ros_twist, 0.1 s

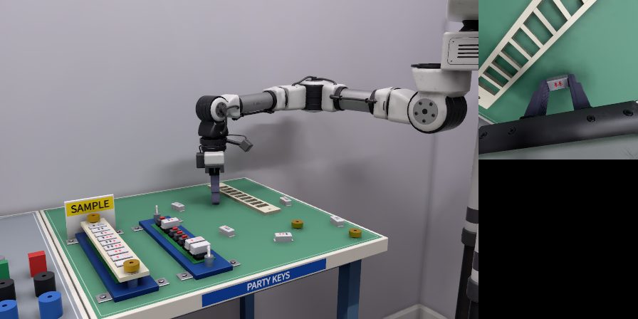R 743 188 838, -2 1 -100, -46 89 2, 33. Base. Camera 239 1177 1186, 39 -89 -22, -92 -40 -1

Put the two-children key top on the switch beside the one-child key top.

twist: {linear: {x: 0.000, y: 0.000, z: 0.000}, angular: {x: 0.00, y: 0.00, z: 0.00}}
gripper: {position: 0.028}
cmd_vel: {linear: {x: 0.000, y: 0.000}, angular: {z: 0.00}}
